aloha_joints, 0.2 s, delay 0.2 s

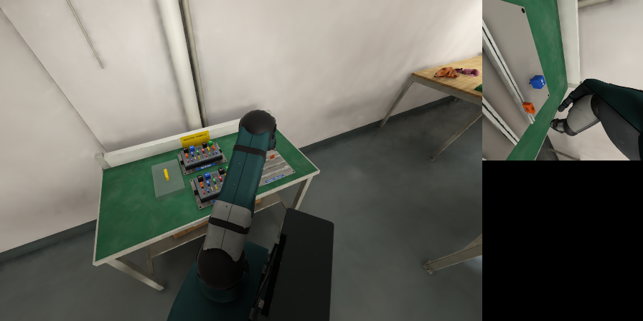R joints 86 52 90 -15 -56, 88 -707 910, -47 -47 -75, 71 -70 -1, 10, tips 15 29 125, 16 65 126, 6 44 74. Torso joints 666. Base. Head -68 46. Camera -30 98 1618, 26 -64 -72, -93 -38 0
[1.503, 0.899, 1.570, -0.254, -0.980, 0.10, 0.015, 0.029, 0.125, 0.016, 0.065, 0.126, 0.006, 0.044, 0.074, 0.666, 0.000, 0.000, 0.000, -1.184, 0.804]

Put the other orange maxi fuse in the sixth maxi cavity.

[1.499, 0.993, 1.567, -0.378, -1.016, 0.10, 0.015, 0.030, 0.125, 0.015, 0.064, 0.126, 0.006, 0.044, 0.074, 0.666, 0.000, 0.000, 0.002, -1.182, 0.804]
